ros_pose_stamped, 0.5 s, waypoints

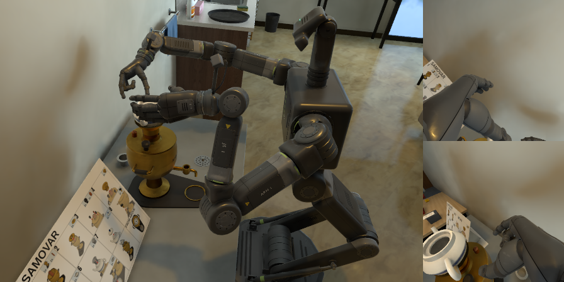R 635 -4 370, -35 65 -67, 88 48 0, 47, tips 15 4 125, 15 88 126, 6 44 73, -10 40 64, -21 39 58. L 492 243 515, 73 -64 -24, -66 -75 -1, 96, tips 15 12 123, 21 -106 124, 4 -106 125, -13 -107 122, -28 -104 102. Base. Camera 274 960 921, 6 -80 -60, -99 -12 6
right_pose: {position: {x: 0.6351, y: -0.0044, z: 0.3703}, orientation: {x: -0.469, y: -0.786, z: -0.207, w: 0.346}}
right_gripper: {position: 0.0471}
right_thumb: {thumb_x: 0.0153, thumb_y: 0.0038, thumb_z: 0.1253}
right_index: {index_x: 0.0154, index_y: 0.0880, index_z: 0.1262}
right_middle: {middle_x: 0.0063, middle_y: 0.0438, middle_z: 0.0726}
right_ring: {ring_x: -0.0100, ring_y: 0.0402, ring_z: 0.0645}
right_little: {little_x: -0.0214, little_y: 0.0392, little_z: 0.0583}
left_pose: {position: {x: 0.4918, y: 0.2426, z: 0.5152}, orientation: {x: 0.736, y: -0.278, z: 0.579, w: 0.215}}
left_gripper: {position: 0.0960}
left_thumb: {thumb_x: 0.0151, thumb_y: 0.0120, thumb_z: 0.1231}
left_index: {index_x: 0.0211, index_y: -0.1057, index_z: 0.1242}
left_middle: {middle_x: 0.0040, middle_y: -0.1062, middle_z: 0.1253}
left_ring: {ring_x: -0.0126, ring_y: -0.1069, ring_z: 0.1215}
left_little: {little_x: -0.0281, little_y: -0.1044, little_z: 0.1022}
base: {forward: 0.0000, left: 0.0000, turn_left: 0.000}

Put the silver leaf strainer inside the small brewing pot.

right_pose: {position: {x: 0.6841, y: -0.0716, z: 0.1723}, orientation: {x: -0.620, y: -0.649, z: -0.305, w: 0.318}}
right_gripper: {position: 0.0557}
right_thumb: {thumb_x: 0.0154, thumb_y: -0.0018, thumb_z: 0.1242}
right_index: {index_x: 0.0154, index_y: 0.0952, index_z: 0.1251}
right_middle: {middle_x: 0.0066, middle_y: 0.0437, middle_z: 0.0745}
right_ring: {ring_x: -0.0100, ring_y: 0.0404, ring_z: 0.0663}
right_little: {little_x: -0.0214, little_y: 0.0392, little_z: 0.0593}
left_pose: {position: {x: 0.4913, y: 0.2427, z: 0.5150}, orientation: {x: 0.736, y: -0.277, z: 0.579, w: 0.216}}
